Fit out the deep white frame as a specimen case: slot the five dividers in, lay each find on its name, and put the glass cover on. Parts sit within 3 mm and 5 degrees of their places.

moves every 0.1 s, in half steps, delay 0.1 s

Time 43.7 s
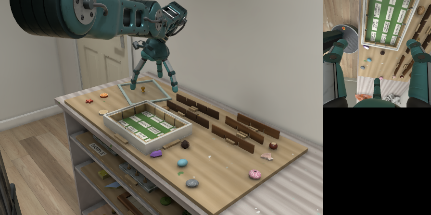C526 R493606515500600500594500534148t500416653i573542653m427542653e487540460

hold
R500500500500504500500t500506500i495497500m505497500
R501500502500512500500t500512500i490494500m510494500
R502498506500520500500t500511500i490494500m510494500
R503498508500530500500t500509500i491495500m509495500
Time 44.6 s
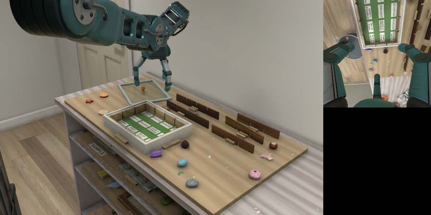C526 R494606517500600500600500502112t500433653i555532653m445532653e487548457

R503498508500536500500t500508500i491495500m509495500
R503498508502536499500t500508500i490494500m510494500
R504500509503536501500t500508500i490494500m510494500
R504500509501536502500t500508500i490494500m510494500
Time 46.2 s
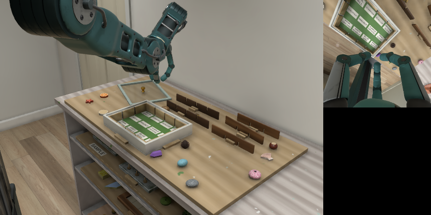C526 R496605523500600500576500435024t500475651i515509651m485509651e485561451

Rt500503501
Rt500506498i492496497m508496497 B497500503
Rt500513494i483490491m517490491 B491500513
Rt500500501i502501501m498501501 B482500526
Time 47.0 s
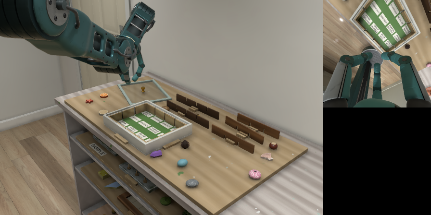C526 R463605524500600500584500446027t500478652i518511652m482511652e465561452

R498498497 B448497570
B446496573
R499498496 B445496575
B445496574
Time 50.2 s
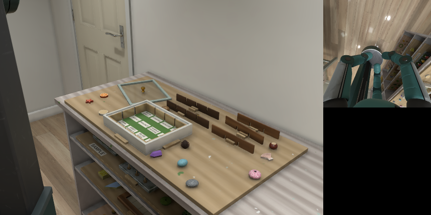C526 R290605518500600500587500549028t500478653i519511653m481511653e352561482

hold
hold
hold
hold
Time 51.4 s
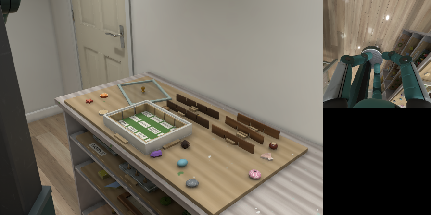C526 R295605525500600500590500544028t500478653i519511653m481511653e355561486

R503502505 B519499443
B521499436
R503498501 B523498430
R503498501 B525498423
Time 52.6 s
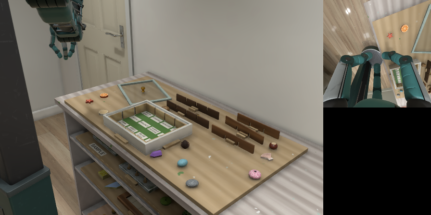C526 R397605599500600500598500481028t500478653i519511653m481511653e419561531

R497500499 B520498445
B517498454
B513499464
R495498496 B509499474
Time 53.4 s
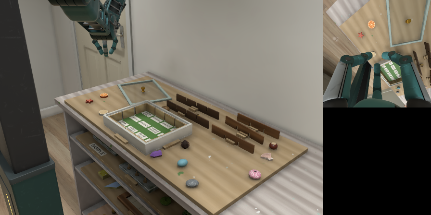C526 R436605607500600500592500462028t500478653i519511653m481511653e447561536

hold
hold
R519508492500506500500 B500500500
R538518484500512500500
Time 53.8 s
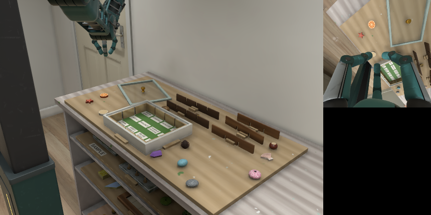C526 R436605607500600500592500461028t500478653i519511653m481511653e447561536

R561530473500520500500
R579536466500526500500
R588540462500530500500
R588542462500530500500
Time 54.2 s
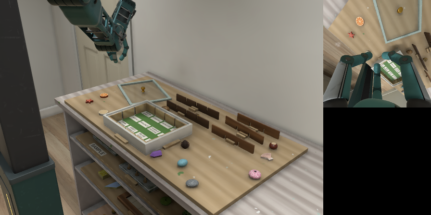C526 R450612601500600500585500447028t500478653i519511653m481511653e453570530

R588542462500530500500
R586542463500530500500
R589542464499530498500
R589542464499530498500
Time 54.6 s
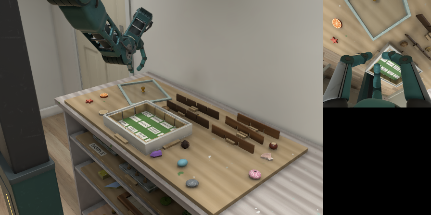C526 R470621592499600500570500429028t500478653i519511653m481511653e461578520

R588542462500530500500
R587542461500528500500
R586540463500528500500
R586542463499530498500
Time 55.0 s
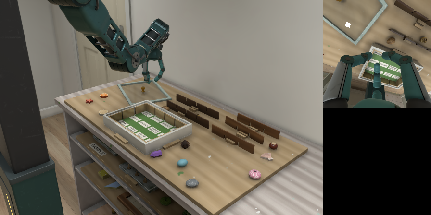C526 R489630584499600500552500415028t500478653i519511653m481511653e467582513

R588542462501530497500
R588542462502530499500
R588542462500530500500
R585542464499528498500
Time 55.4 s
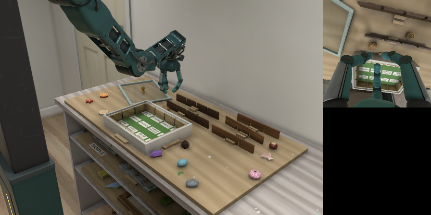C526 R509640576499600500531500405028t500478653i519511653m481511653e474584507

R574546470501524497500
R559550477502520499500
R534544486500512500500
R511530495
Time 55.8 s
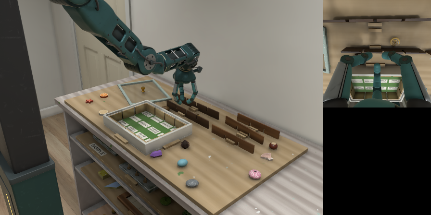C526 R524650569499600500514500401028t500478653i519511653m481511653e481581505

R500516500
hold
hold
hold
hold
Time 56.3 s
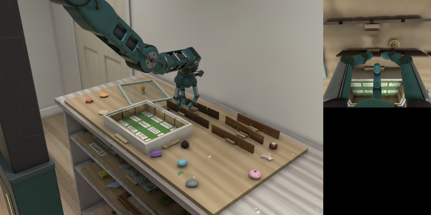C526 R524653569500600500514500401028t500478653i519511653m481511653e483579505

R501510502t500502500i498499500m502499500
R499522503t500507497i492495496m508495496
R498526501t500502500i498499500m502499500
R500526500t500504499i495497498m505497498
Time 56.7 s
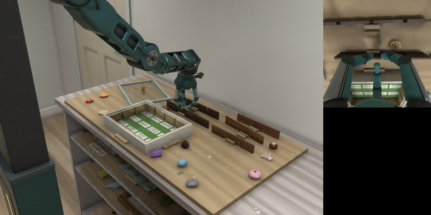C526 R524656570500600500514500401019t500482651i515509651m485509651e483578506

R500522500501500497500t500510496i488493494m512493494
R500514500t500501500i499500500m501500500
R499510498500500500500t500505498i493496497m507496497
R500504500t500499500i499499500m502499499
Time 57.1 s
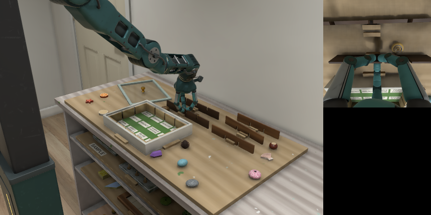C526 R524660570501600500514500401010t500486650i510506649m488507650e484576508

Rt500501500m503498499
Ri500500501m502499500
R500500500t500499501m501499500
Ri501500501m501500500
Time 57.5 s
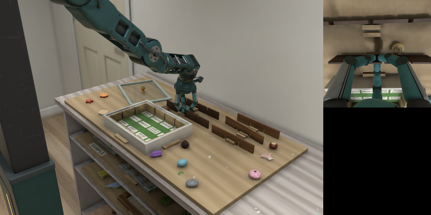C526 R524660570500600500514500401009t500487650i510506650m489507650e485575508

Rt500502499i496498498m505497498
Rt500508497i490494494m511493494
Rt500512494i485491490m516491490
hold
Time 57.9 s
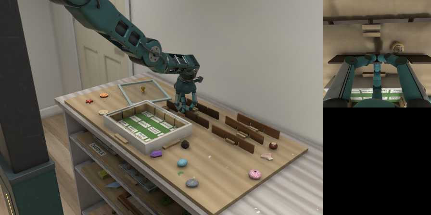C526 R524660570500600500514500401005t500490649i508505649m489506650e485576508

R500488500i488493492
R501468502
R493446497
R484424491499500503500
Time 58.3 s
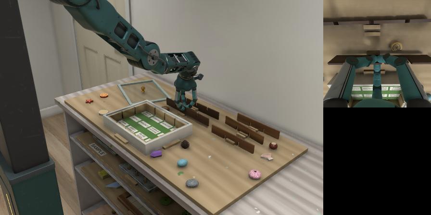C526 R524656570501600500514500401002t500492648i507504648m489506650e484578507

R464428476496500505500
R438456458491500508500
R415484446489500512500
R409496443490500514500
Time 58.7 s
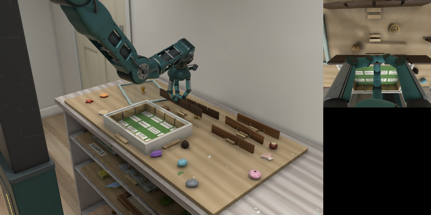C526 R514644563496600497514497401002t500492648i507504648m489506650e476587500

R410500445490498514500
R410502442490498514500
R410502442490500514500
R409502443489500512500
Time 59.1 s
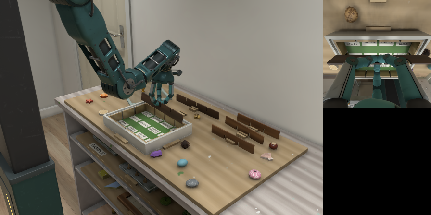C526 R494643550487599490515492402002t500492648i507504648m489506650e464596490

R418506450489500512500
R434516460492500510500
R458524473496498508500
R479526487
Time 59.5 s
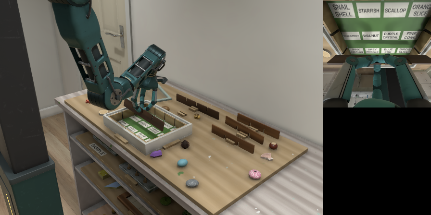C526 R477645540480597484516487402002t500492648i507504648m489506650e455601480

R495522496498500501500
hold
hold
hold
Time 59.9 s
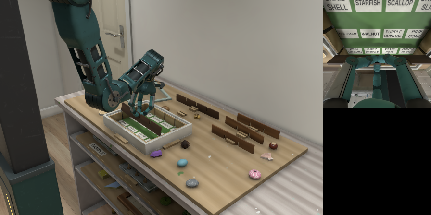C526 R476649539479596483517486402002t500492648i507504648m489506650e453601478

hold
hold
R502504503495498503500
R503508505492496506500
R502506503
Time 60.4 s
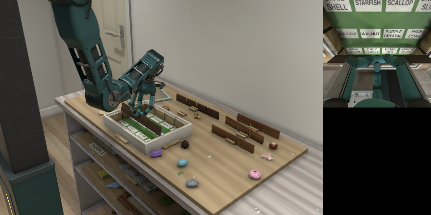C526 R476649539478596481517485403002t500492648i507504648m489506650e454601480

R501504502
R500504500
R500502500502500496500
R498502497509500489500
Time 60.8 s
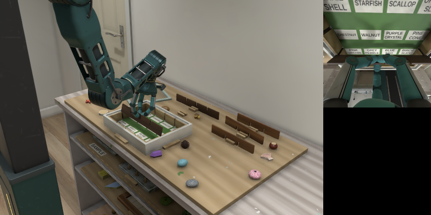C526 R476651540477595479519483403002t500492648i507504648m489506650e455600481

R495504496517500482500
R491506494517500479500
R491506494515500480500
R495504496511500488500
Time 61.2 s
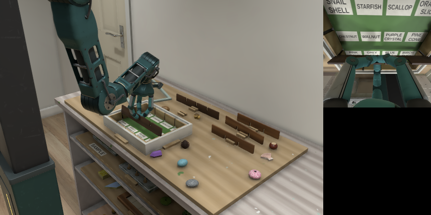C526 R475651539488599488517491402002t500492648i506504648m489506650e449603474

R499502498
hold
hold
hold
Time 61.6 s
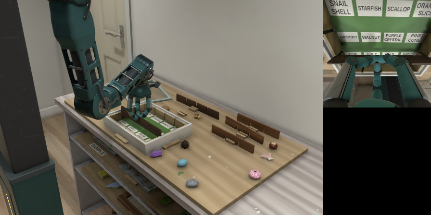C526 R475652539494600493517494402002t500492648i506504648m489506650e447603470

hold
R497510499504500495500
R496520498507500493500
R498524497506500494500
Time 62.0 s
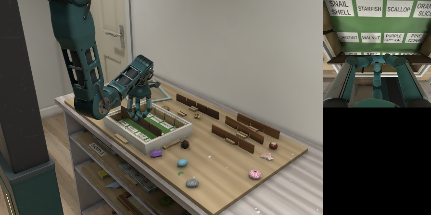C526 R475653539495600494517495402002t500492648i506504648m489506650e446603469

R499524498
R500522500
R500516500
R500510500
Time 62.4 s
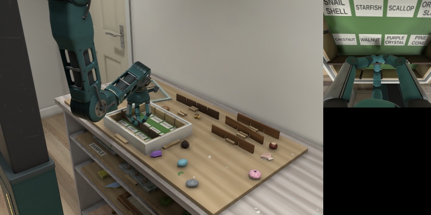C526 R475658539497600497517497401002t500492648i506504648m489506650e444604467

R500506500
hold
hold
hold
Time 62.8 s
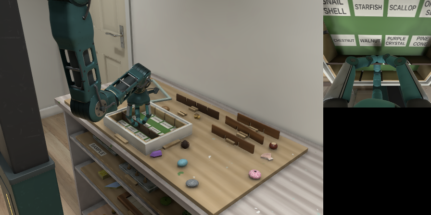C526 R475659539498600497517497401002t500492648i506504648m489506650e444604467

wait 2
Rt500504497i491495494m514492491
Rt500497501i500500499m505497497
Rt500489503i509505503m495503501
Rt500486504i513507504m492505502
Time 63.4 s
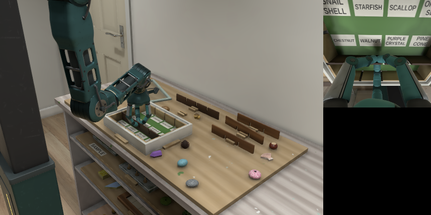C526 R475659539498600497517497401003t500491648i506504648m489506650e444604467

R500502500t500487504i514508505m491505503
Rt500494502i508505503m494503502
Rt500499501i503502501m498501501
R500498500t500501500
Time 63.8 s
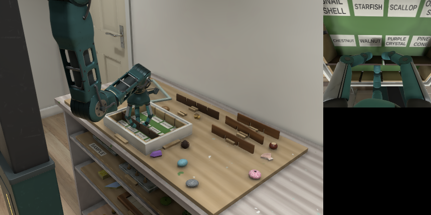C526 R475660539497600497517497401029t500477653i520511653m481511653e444604467

R500488500i499499500
R500472500
R508450504
R521428513
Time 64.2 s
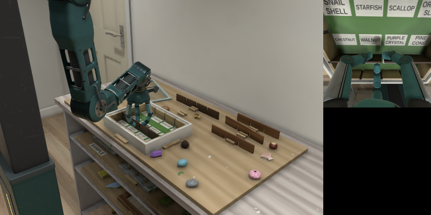C526 R475657539498600497517497401029t500478653i520511653m480511653e444604467

R537424523
R556434537500500500500
R567444546
R571450548500500500500
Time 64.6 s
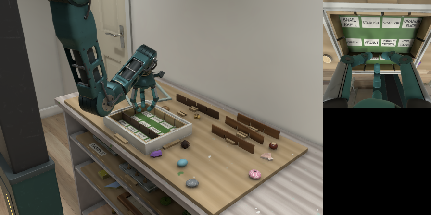C526 R482641544498600497517498401028t500478653i519511653m480511653e451602476

R573452547502500499500
R572452546
R572450546
R572450546502500499500
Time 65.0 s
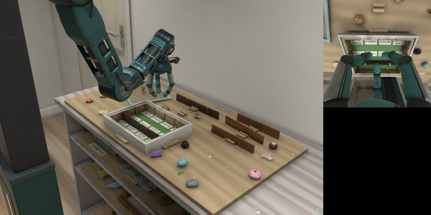C526 R498631554498600498517498401028t500478653i519511653m480511653e464596490

R573452547
R573452547
R573450547502500499500
R570450547
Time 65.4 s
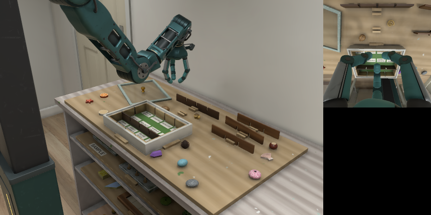C526 R514620564498600498517498401028t500478653i519511653m480511653e477585502

R570450547
R572450546503500498500
R569454545
R561460541
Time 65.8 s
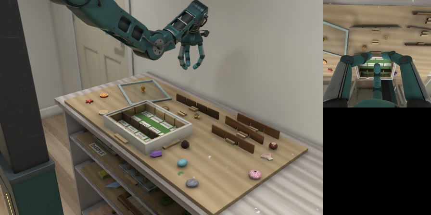C526 R530609575498600499517499401028t500478653i519511653m480511653e490568512

R550466531
R532478519
R515490512
R505496504501500497500
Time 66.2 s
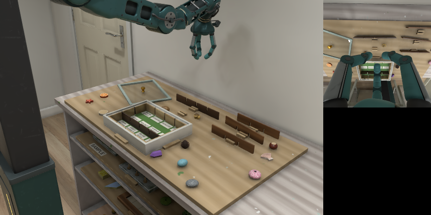C526 R541601582499600500517500401028t500478653i519511653m480511653e498549518

hold
hold
hold
hold
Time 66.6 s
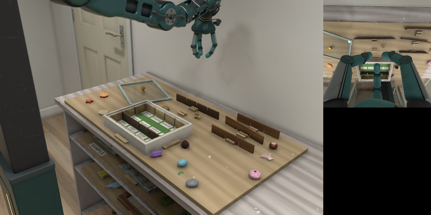C526 R542601582500600500517500401028t500478653i519511653m480511653e498548519

R500504500
R500510500e500510500
R500520500e500522500
R500530500e500532500
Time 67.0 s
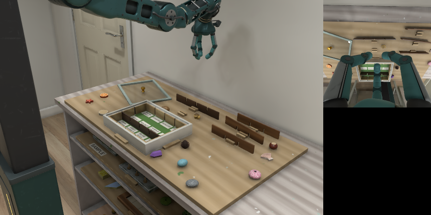C526 R542603582500600500517500401028t500478653i519511653m480511653e498549519

R500540500e500538500
R500548500e500542500
R500550500e500542500
R500544500e500540500
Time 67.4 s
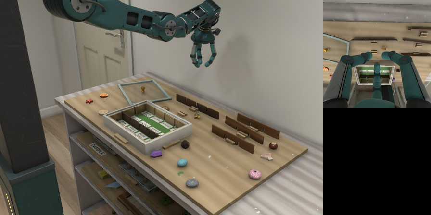C526 R542612582500600500517500401028t500478653i519511653m480511653e498557519

R500540500e500540500
R500538500e500540500
R500540500e500540500
R500538500e500540500
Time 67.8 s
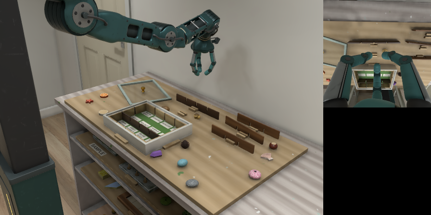C526 R542621582500600500517500401028t500478653i519511653m480511653e498566519

R500540500e500540500
R500538500e500540500
R500540500e500540500
R500538500e500540500
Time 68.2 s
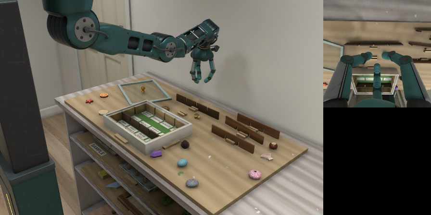C526 R542630582500600500517500401028t500478653i519511653m480511653e498575519

R500538500e500540500
R500538500e500540500
R500542500e500540500
R500540500e500540500
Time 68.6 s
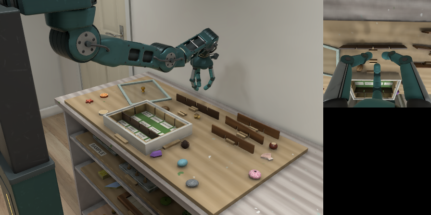C526 R542639582500600500517500401028t500478653i519511653m480511653e498584519

R500540500e500540500
R500538500e500540500
R500540500e500540500
R500536500e500540500
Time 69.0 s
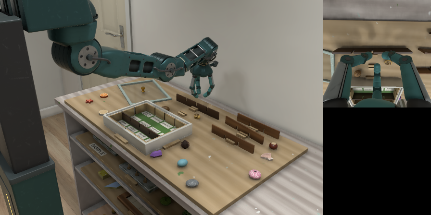C526 R542648582500600500517500401028t500478653i519511653m480511653e498593519

R500526500e500538500
R500514500e500526500
hold
hold
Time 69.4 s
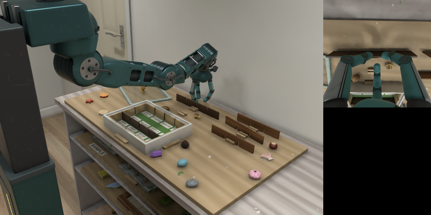C526 R542653582500600500517500401028t500478653i519511653m480511653e498601519

hold
hold
R497514499t500502500i498499500m502499500
R497524499t500503499i497498499m503498499
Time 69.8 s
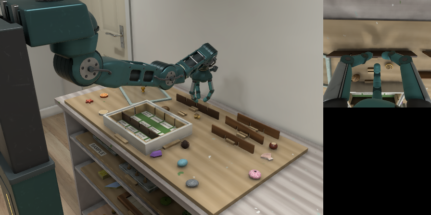C526 R542653582500600500517500401028t500478653i519511653m480511653e498600519

R497528499t500510496i488493494m512493494
R498528501t500502499i498499499m502499499
R500524500t500507498i491495496m509495496
R500516500t500497502i504502503m497502503
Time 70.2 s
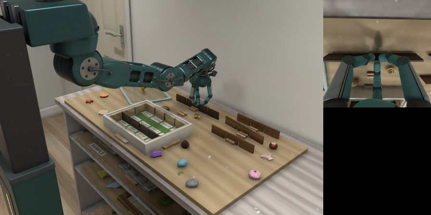C526 R541659582500600500517500401014t500484651i512507650m487507650e498602518

R500508500t500501500i498499500m502499500
Rt500501499i498499499m502499499
Rt500498501i503502501m497502501
Ri504502502
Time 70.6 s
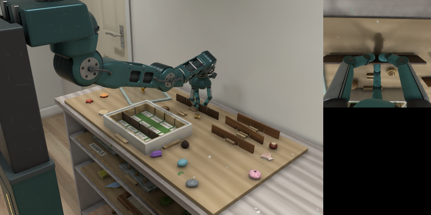C526 R541661582500600500517500401011t500485650i511506650m488507650e498602518

Rm496502503
Rt500499501m498501501
hold
Rt500503500i498499500m503498500
